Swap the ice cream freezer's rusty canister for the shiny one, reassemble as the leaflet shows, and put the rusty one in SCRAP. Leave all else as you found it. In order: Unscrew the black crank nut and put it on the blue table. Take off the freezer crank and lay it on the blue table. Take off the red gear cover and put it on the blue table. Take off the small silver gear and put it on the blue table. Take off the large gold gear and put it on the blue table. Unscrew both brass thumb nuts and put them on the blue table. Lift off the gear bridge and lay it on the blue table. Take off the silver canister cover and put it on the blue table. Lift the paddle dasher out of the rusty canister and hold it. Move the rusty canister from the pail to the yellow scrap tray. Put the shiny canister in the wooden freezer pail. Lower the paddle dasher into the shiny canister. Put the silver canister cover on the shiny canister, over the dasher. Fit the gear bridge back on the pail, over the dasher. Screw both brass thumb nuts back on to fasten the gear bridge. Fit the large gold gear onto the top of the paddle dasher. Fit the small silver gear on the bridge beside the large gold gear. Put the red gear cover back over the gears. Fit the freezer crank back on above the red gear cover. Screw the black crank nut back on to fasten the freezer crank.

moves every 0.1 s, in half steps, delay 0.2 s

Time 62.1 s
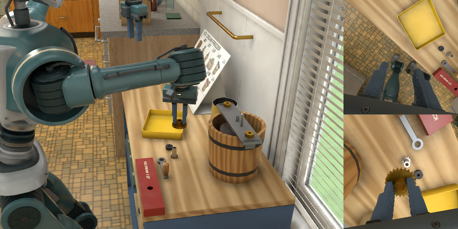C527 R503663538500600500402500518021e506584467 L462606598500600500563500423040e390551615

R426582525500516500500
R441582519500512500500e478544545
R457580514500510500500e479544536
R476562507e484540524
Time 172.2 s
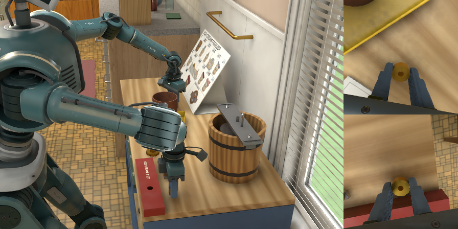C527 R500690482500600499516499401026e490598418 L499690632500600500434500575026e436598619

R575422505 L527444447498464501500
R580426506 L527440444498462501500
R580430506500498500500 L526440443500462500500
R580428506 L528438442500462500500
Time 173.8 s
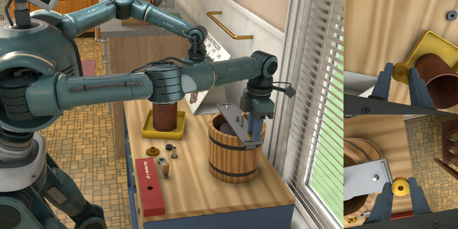C527 R556642484499600499520499402026e493585444 L521653585500600500402500479026e452576604

L528480442500462500500
L528480442500460500500
L526482443500462500500
L526484445499462498500
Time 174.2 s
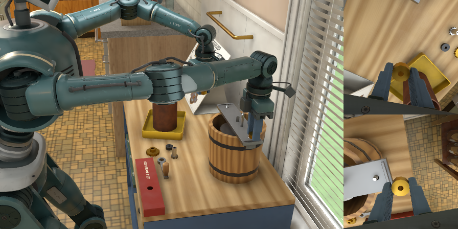C527 R556642484500600499520499402026e493585444 L527649573499600500412500452026e459574595

L526486445499462498500
L526488445500464500500
L525490448498468501500
L517494466500480500500
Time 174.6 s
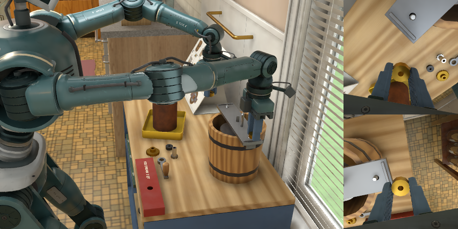C527 R556642484500600499520499402026e493585444 L532645561500600500429500429026e464573585

R500500500
hold
hold
R499500533 L529498485
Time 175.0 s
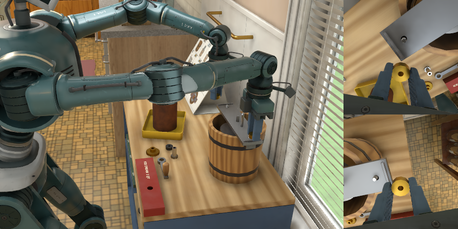C527 R556643484500600499520499402026e493585444 L536644554499600500441500419026e467574578

R500502563 L554500470
R500512563 L549512469
R502520538 L529522483
R500524516502500499500 L512524493
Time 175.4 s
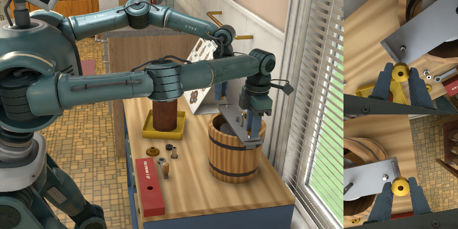C527 R556643491499600499520499402026e493586451 L541644551499600500441500419026e470578571

R499524505 L503522498
R500514500 L502514499
hold
hold
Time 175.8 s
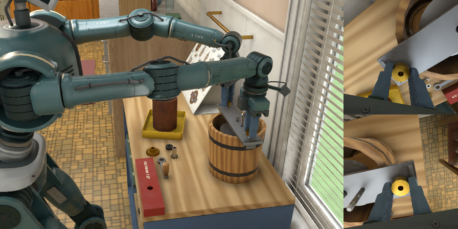C527 R556647496500600500520500402026e492589458 L545648548500600500441500420026e473583564

R500504500500544500500 L498504501500544500500
R500504500500588500500 L498504501500588500500
R502504499500608500500 L498504501500608500500
R501504497500612500500 L498504501500610500500
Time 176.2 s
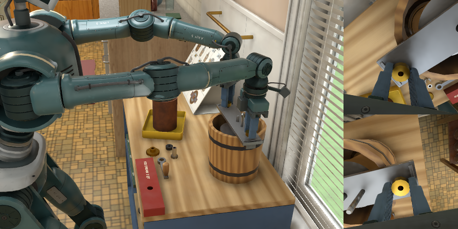C527 R556648496500600500509500400026e492589458 L545648548500600500432500427026e473584563

R501504497500612500500 L498504501500612500500
R501504497500612500500 L498504501500612500500
R501504497500612500500 L498504501502612499500
R501504497500612500500 L498504501502612499500
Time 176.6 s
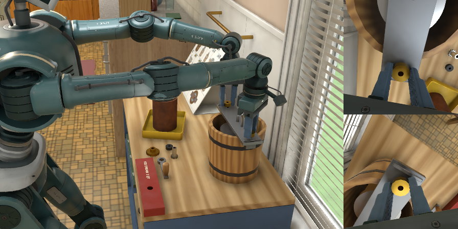C527 R556648496500600500436500423026e492589458 L545648548500600500400500496026e473585564

R501502497500612500500 L498504501502612499500
R499502498500612500500 L498504501500612500500
R499502498500612500500 L498504501500612500500
R499502498501612502500 L498504501502612499500
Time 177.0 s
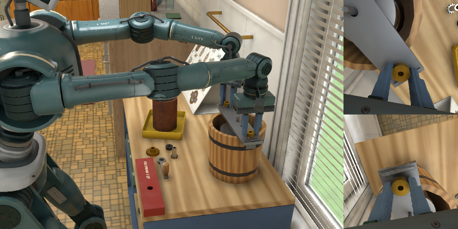C527 R556648496500600500400500493026e492589458 L545648548500600500428500569026e473586564

R499502498501612502500e499494505 L498502501502612499500
R499502498500612500500 L498502501500612500500
R499502498500612500500 L497502502501612502500
R499502498501612502500 L497502502502612499500
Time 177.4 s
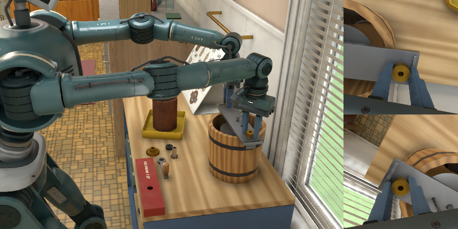C527 R557648496500600500425500567026e492589458 L546648548500600500499500600026e473587565

R499502498501612502500 L497502502500612500500
R499502498501610502500 L497502502503610501500
R499502498501610502500 L497502502503612501500
R497502499500610500500 L498502504500612500500
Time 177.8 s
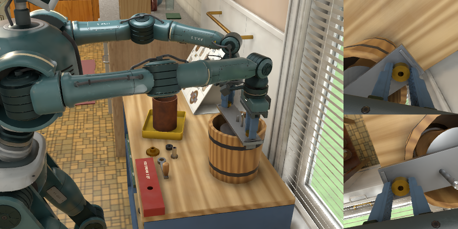C527 R557648496500600499497501600026e492588458 L546648548500600499572500570026e473587565

R497502499500612500500 L499502503500612500500
R497502499501610502500 L499502503502610499500
R497502499501610502500 L499502503502612499500
R498502501501610502500 L499502503502612499500
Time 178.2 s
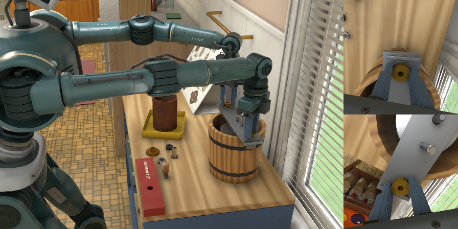C527 R557648496500600499569500572026e492587458 L545648548500600499600500497026e473588565

R498502501500612500500 L499502503502610499500e502496499
R500502500500612500500 L499500503502610499500
R500500500501610502500 L499500503502612499500
R500500500500604500500 L499500503500604500500
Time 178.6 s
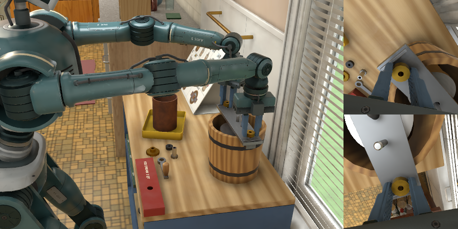C527 R556648496500600499600500500026e491587459 L545648548499600500567500426026e473588565

R500500500500566500500 L499500503500566500500
R500500500500526500500
hold
hold
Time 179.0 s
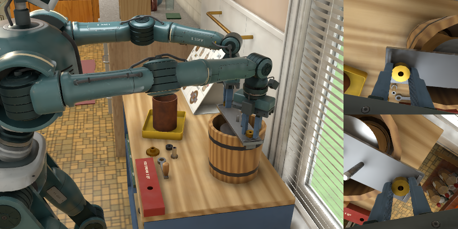C527 R556648496500600499578500437026e491587459 L545648548500600500506500400026e473588565

R500500500500500500511 L499500503500500500511
hold
hold
hold
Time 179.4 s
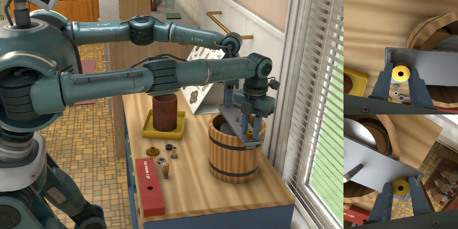C527 R556648496500600499577499436029e491587459 L545648548500600500503500400026e473588565

hold
L500500500500498500500
R500500500500492500500 L499500498500490500500
R500500500500452500500 L499500498500452500500
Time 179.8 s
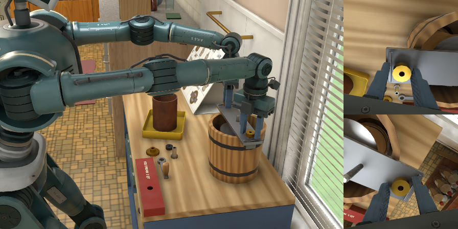C527 R556648496500600499577499436037e491587459 L545649549500600500503500400037e473588565

R500500500500410500500 L501500502500410500500
R500502500500388500500 L502500499500388500500
R500502500500382500500 L501500497498382501500
R500500500500382500500 L500498500498382501500
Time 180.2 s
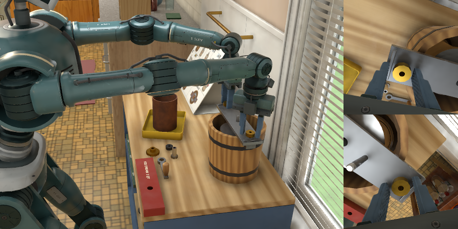C527 R556648496500600499593500464037e491587459 L545649549500600500536500407037e473588566

R500500500500382500500 L501500502500380500500
R500500500500380500500 L500500500500380500500
R500500500500382500500 L499500498500382500500
R500500500500382500500 L500500500500382500500
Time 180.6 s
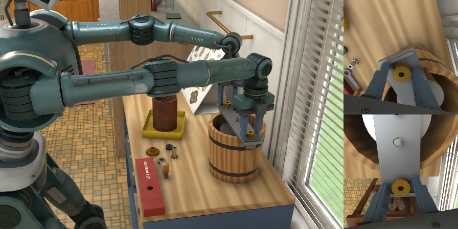C527 R556648496500600499588500547037e492588458 L545649548500600500594500466037e473588565

R500500500500382500500 L500500500500384500500
R500500500500382500500 L500500500498382501500
R500500500500382500500 L500500500498382501500e501492495
R501500502500382500500 L500500500500382500500
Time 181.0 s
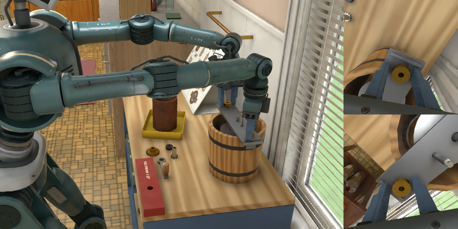C527 R556648495500600500522501598037e492589458 L545649548500600500587500549037e473587565

R501500502500382500500 L500498500500382500500
R500500500500382500500 L500500500500382500500
R500500500500382500500 L500500500500382500500
R500500500500382500500 L502500499500382500500
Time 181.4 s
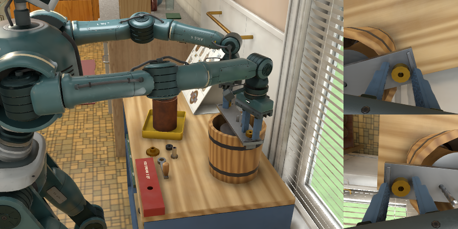C527 R556648496500600499441500581037e491589459 L545648548500600500520500598037e473586565

R500500500500382500500 L500500500498382501500
R499500498500382500500 L500500500498382501500
R500500500500382500500 L500500500500382500500
R500500500500382500500 L500500500501382502500
